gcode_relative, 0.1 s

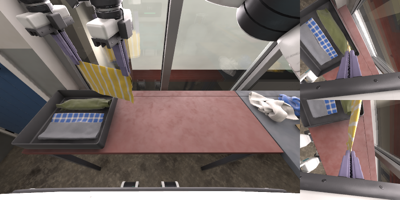R 474 90 1070, 8 -3 -100, 94 -34 9, 3. L 558 313 1069, 8 -4 -100, 93 -34 9, 2. Base. Head 0 49. Camera 148 0 1281, 66 0 -75, 0 -100 0

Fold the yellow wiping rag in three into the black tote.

T1 G91 G1 X-0.2 Y1.4 Z-0.2 A0.0 B0.1 C-0.1 S0.0
T2 G91 G1 X0.3 Y1.0 Z0.1 A0.0 B0.0 C0.0 S0.0
